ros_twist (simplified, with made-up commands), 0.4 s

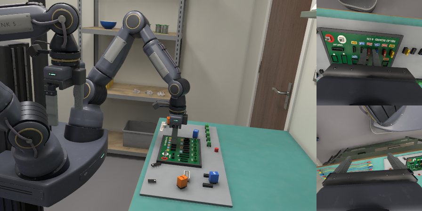R 219 -261 282, 0 0 -100, 0 100 0, 110. L 432 205 43, 0 0 -100, -10 99 0, 15. Base. Camera 570 -862 526, -19 93 -30, 97 22 7

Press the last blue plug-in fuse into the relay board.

right_twist: {linear: {x: 0.000, y: 0.000, z: 0.000}, angular: {x: 0.00, y: 0.00, z: 0.00}}
right_gripper: {position: 0.110}
left_twist: {linear: {x: -0.007, y: 0.043, z: 0.070}, angular: {x: 0.00, y: 0.00, z: -0.01}}
left_gripper: {position: 0.015}
cmd_vel: {linear: {x: 0.000, y: 0.000}, angular: {z: 0.000}}
